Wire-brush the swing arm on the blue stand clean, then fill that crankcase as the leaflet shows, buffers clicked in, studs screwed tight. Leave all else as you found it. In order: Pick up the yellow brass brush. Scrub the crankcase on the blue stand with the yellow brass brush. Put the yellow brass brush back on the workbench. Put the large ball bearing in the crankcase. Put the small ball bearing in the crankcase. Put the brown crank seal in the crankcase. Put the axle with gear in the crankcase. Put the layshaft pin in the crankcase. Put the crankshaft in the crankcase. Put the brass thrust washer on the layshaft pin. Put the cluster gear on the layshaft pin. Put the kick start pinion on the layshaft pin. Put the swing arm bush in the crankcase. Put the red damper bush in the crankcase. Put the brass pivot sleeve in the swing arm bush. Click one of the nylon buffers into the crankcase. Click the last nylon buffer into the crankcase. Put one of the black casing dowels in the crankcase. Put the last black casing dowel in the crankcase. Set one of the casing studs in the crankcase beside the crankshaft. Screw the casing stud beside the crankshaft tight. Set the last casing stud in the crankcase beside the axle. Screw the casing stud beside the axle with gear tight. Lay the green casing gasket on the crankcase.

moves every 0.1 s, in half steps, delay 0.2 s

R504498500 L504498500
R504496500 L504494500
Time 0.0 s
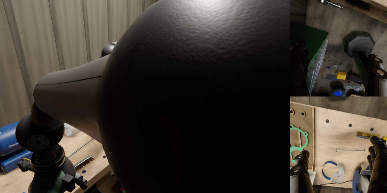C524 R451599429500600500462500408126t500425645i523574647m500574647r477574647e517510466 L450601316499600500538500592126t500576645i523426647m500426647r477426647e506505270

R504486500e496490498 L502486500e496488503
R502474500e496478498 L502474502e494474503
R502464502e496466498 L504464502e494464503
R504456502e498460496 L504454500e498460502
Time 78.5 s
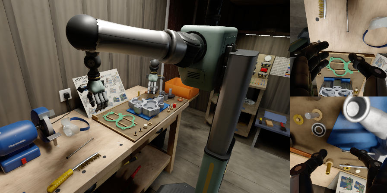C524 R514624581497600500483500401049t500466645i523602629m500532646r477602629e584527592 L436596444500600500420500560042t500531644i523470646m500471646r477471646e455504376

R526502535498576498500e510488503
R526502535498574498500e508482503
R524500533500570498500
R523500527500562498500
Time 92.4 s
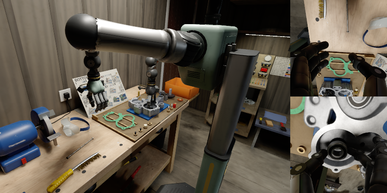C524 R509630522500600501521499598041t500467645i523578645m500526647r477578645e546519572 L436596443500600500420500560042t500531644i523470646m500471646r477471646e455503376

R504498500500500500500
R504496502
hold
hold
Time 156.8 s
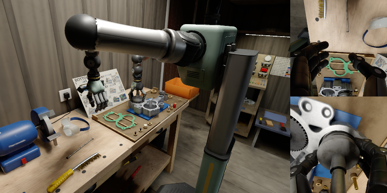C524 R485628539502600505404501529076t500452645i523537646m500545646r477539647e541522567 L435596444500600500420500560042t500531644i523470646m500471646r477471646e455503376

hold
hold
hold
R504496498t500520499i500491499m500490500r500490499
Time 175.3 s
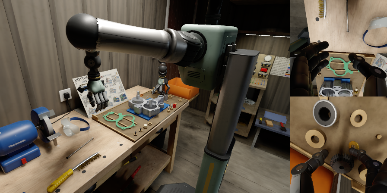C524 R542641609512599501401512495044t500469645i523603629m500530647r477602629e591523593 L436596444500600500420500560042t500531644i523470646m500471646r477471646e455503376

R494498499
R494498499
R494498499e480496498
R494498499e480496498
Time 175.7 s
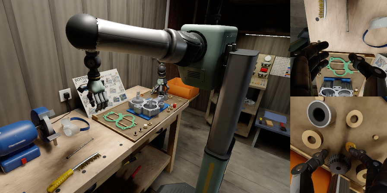C524 R540641609512599501401512495044t500469645i523603629m500530647r477602629e589523593 L436596444500600500420500560042t500531644i523470646m500471646r477471646e455503376

R492498499500500500500
R494500499
R492498499
R490496499500500504500
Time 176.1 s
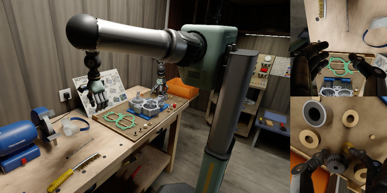C524 R538641609512599501401512495044t500469645i523603629m500530646r477602629e586522593 L436596444500600500420500560042t500531644i523470646m500471646r477471646e455504376

R486496496499500510500
R482494496500500516500
R482494496500500518500
R488496497
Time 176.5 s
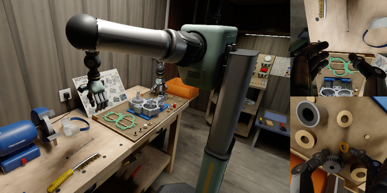C524 R536641609509600500401509495044t500469645i523603629m500530646r477602629e586523593 L436596444500600500420500560042t500531644i523470646m500471646r477471646e455504376

R498498500500500504500
hold
hold
R490496497501500510500
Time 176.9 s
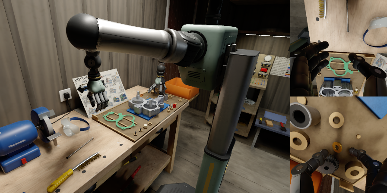C524 R533640608500600500400500495044t500469645i523603629m500530646r477602629e590522593 L436596444500600500420500560042t500531644i523470646m500471646r477471646e455504376

R480496496500500518500
R480500496498500516500
R486508498499500508500
R492510499
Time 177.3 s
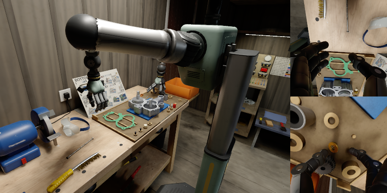C524 R530640608494600500400494495044t500468645i523603629m500530646r477602629e593523594 L436596444500600500420500560042t500531644i523470646m500471646r477471646e455504376

R494508499
R494504499
R496500498
R496496498
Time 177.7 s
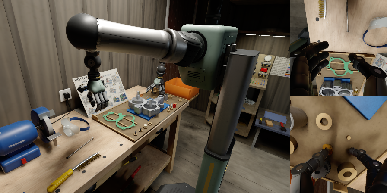C524 R527642608490600499401490495044t500469645i523603629m500530646r477602629e593524593 L436596444500600500420500560042t500531644i523470646m500471646r477471646e455504376

R496496500
R496498500
R496498500
R500492500
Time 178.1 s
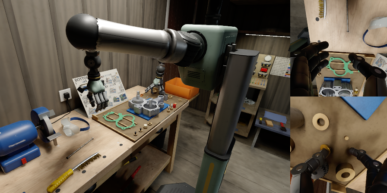C524 R526642608490600499401490495044t500468645i523603629m500530646r477602629e591525593 L436596444500600500420500560042t500531644i523470646m500471646r477471646e455504376

R504486498
R518490500500500496500
R530496500501500490500
R534500500502500486500
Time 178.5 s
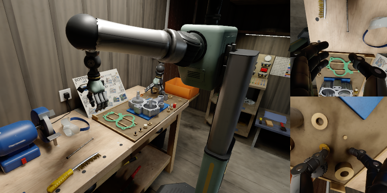C524 R526641608490600500401490495044t500468645i523603629m500530646r477602629e592524593 L436596444500600500420500560042t500531644i523470646m500471646r477471646e455504376

R530500500499500488500
R518500500499500492500
hold
hold
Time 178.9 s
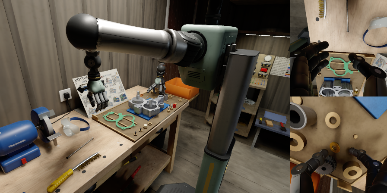C524 R532641608499600500400499495044t500468645i523603629m500530646r477602629e591523593 L436596444500600500420500560042t500531644i523470646m500471646r477471646e455504376

R490496499501500508500
R476496497500500516500
R478500497500500516500
R484506498499500510500
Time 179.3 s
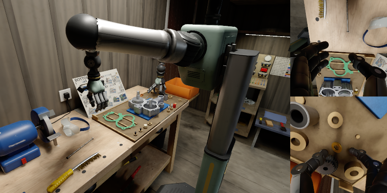C524 R531641608496600500400496495044t500468645i523603629m500530646r477602629e593524593 L436596444500600500420500560042t500531644i523470646m500471646r477471646e455504376

R490508499
R492506497
R494502497
R496500498
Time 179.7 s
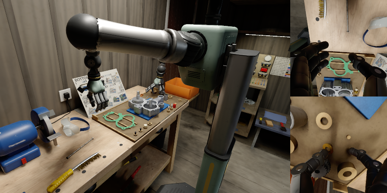C524 R527642608490600499401490495044t500468645i523603629m500530646r477602629e593525593 L436596444500600500420500560042t500531644i523470646m500471646r477471646e455504376

R496498498
R496498500
R496498500
R494498499
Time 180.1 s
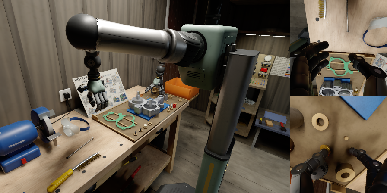C524 R526642608490600499401490495044t500468645i523603629m500530646r477602629e592525593 L436596444500600500420500560042t500531644i523470646m500471646r477471646e455504376

R492500499
R492498499t500503500e488496497
R494496499e488496499
R494492499t500505499e492496499
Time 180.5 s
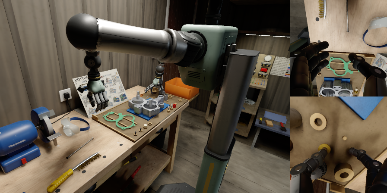C524 R525642608491600499401491495047t500465645i523603629m500530646r477602629e590525593 L436596444500600500420500560042t500531644i523470646m500471646r477471646e455504376

R500488498t500507499
R512490497500500496500t500503499
R528494499501500492500t500501500
R536498500501500490500t500499500
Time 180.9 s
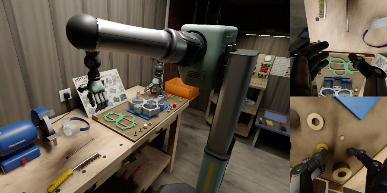C524 R524641608490600499401490495044t500469645i523603629m500530646r477602629e590524593 L436596444500600500420500560042t500531644i523470646m500471646r477471646e455503376

R538500501501500490500
R532500502501500490500
R520500500
hold
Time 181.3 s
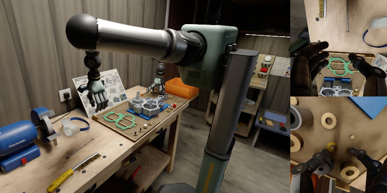C524 R530641608497600500400497495043t500469645i523603629m500530646r477602629e591523593 L436596443500600500420500560042t500531644i523470646m500471646r477471646e455503376

hold
hold
R502506498500500502500
R504514498499500506500
R504518498
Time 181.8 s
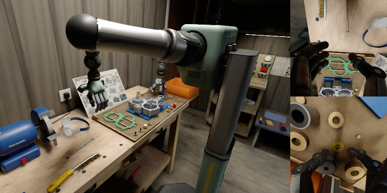C524 R533641608500600500400500495043t500469645i523603629m500530646r477602629e591523593 L436596444500600500420500560042t500531644i523470646m500471646r477471646e455503376

R504516498
R500514498
R500512500
hold
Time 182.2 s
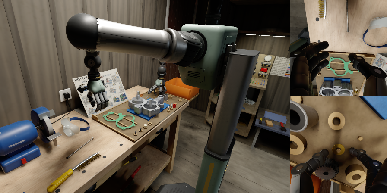C524 R533645608497600500400497495043t500469645i523603629m500530646r477602629e592525593 L436596444500600500420500560042t500531644i523470646m500471646r477471646e455503376

hold
hold
R504500497500500502500
R502500496500500504500
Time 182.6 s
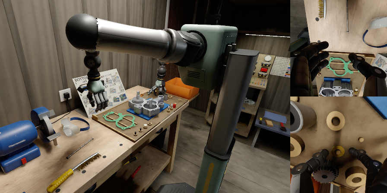C524 R533646608497600500400497495043t500469645i523603629m500530646r477602629e591526593 L436596444500600500420500560042t500531644i523470646m500471646r477471646e455503376

hold
hold
Rt500501500m500498500
Rt500504500m500495500
